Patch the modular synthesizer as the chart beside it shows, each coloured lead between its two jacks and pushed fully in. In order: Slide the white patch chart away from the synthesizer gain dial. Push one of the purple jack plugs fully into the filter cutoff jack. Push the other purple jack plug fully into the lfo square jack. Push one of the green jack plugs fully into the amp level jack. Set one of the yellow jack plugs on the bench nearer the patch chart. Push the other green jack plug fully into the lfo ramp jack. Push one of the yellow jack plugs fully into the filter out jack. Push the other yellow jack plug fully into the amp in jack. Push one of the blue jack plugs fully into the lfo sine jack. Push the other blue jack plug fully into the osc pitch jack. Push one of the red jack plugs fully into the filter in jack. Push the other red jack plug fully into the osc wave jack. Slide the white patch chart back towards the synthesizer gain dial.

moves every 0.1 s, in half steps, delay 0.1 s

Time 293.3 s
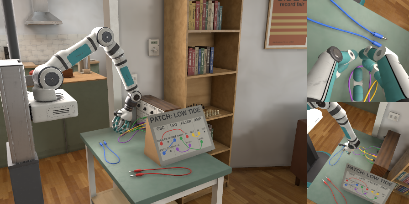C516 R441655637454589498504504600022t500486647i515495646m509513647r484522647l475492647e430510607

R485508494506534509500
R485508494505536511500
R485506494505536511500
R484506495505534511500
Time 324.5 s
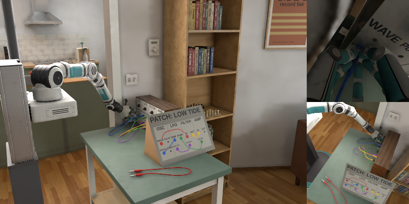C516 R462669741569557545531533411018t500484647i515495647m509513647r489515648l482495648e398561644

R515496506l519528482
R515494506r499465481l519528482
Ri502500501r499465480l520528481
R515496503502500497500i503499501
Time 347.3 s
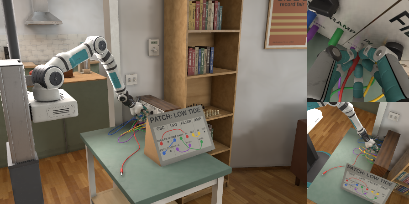C516 R484655695559574532525521405017t500484647i515495647m509512647r491515647l484493647e417522628

hold
R502498497502500494500r493467483l518530481
R504496498509498481500l518530480
R504496501514496473500l518531480
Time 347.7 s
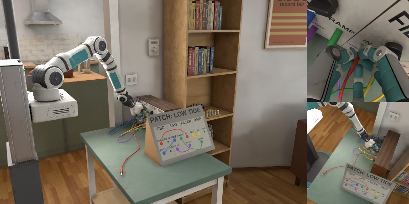C516 R485654695562571533526521406017t500484647i515495647m509512647r491514647l484494647e417523628

R508496503518496471500
R511496505514496478500r493466482
R514494508507498488500l519530479
R517494507r493465481
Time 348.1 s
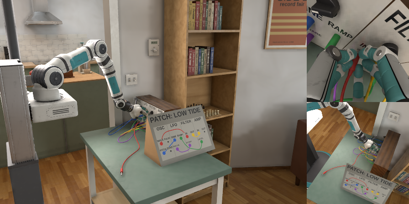C516 R486654696571557541532526409017t500484647i515495647m509512647r490515647l483494647e417527630

R519492509
R522492511l520530479
R525494511r494463480l521529478
R525494511r495463480
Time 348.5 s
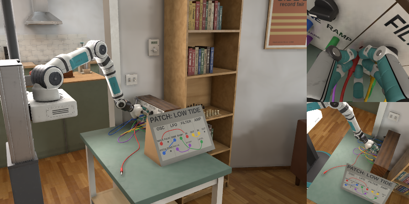C516 R487654697571557541532525409018t500484647i515495647m509512647r490516647l482496647e417528630

R517496507
R515494506r495462479l522529478
Rr496462479
Ri501500501l523528477
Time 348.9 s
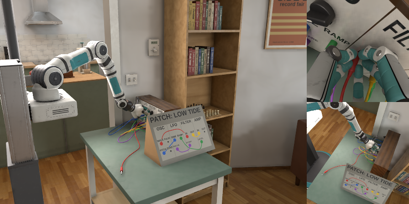C516 R489654697571557541532525409018t500484647i514495646m509512647r490516647l482495647e418529630

Rr496461478
Rr497461478
R510496503i502500501l524528477
R501498496
R495500494r497460477l524528476
R493500492r497461477l524528476
R491500491i500500499
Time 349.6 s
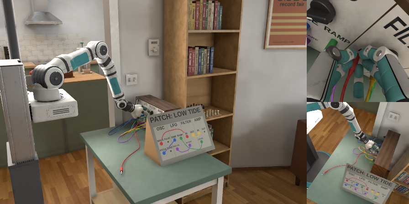C516 R488654697572556541532526409016t500484647i516495647m509512647r492515647l484494647e418529631

Rl523529476
Rr496462477
Rr495462477l522530476
Ri500500501
Rt500502500r495496497l496500499
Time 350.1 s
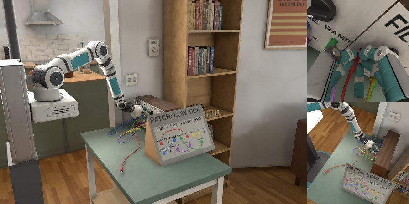C516 R488655697572555542533526409016t500484647i515495646m509512647r493514647l486494647e417529631

Rr496505500l494498500
Rl494499500
Rr497506500l493500500
Rr497505500l493501500
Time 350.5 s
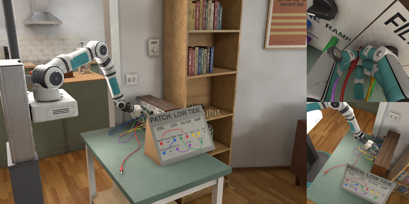C516 R487654696572555542533526409018t500486647i516495647m509512647r490518646l481491647e417529631

Rm500501500r496506500l493501499
Rr497503501l496500500
Rr497501501l499499501
hold
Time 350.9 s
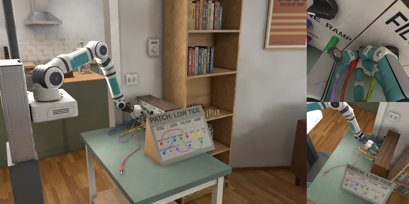C516 R487655696572556541533526409022t500486647i515495647m509513647r486523647l474491647e417529631

Rr499499500l501500500
Rr499499500
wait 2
R482476487502504501500
R463454476500510503500
R451438459502518504500
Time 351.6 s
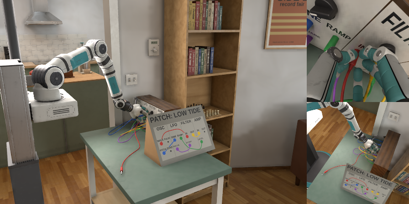C516 R485652695573556540530526408022t500486647i515495647m509513647r484522647l475492646e416527630

R445438443502526504500
R449450431502532504500
R458466425502536504500
R469480420504538505500
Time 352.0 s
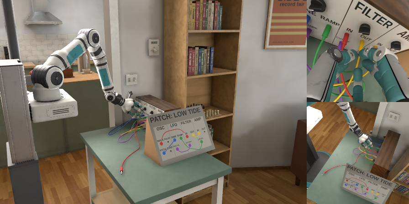C516 R474640682577558527511529405022t500486647i515495647m509513647r484522647l475492646e407513628

R476490421504538505500
R482500420501538506500
R485506419499538504500
R486510418500538503500
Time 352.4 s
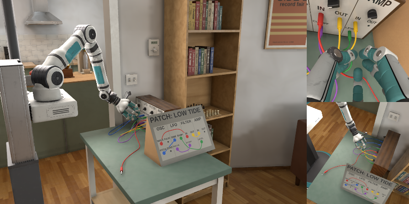C516 R469639665579561506484531406022t500486647i515495647m509513647r484522647l475492646e403507626

R489514417502538504500
R492516420501538506500
R493516421499538504500
R493518421500538503500
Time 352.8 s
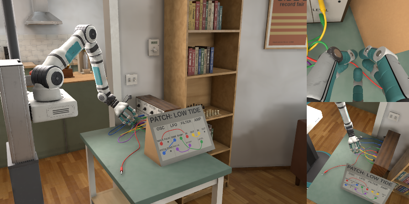C516 R467643645575563482454530416022t500486647i515495647m509513647r484522647l475492646e405507625

R495520422500538503500
R495520425499538504500
R495520425501538506500
R497522423502538504500
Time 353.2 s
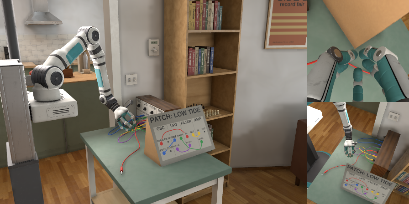C516 R466647630567565464434529430022t500486647i515495647m509513647r484522647l475492646e408509625

R497522423500536503500
R497520423500536503500
R498522424500538503500
R500522426499538504500
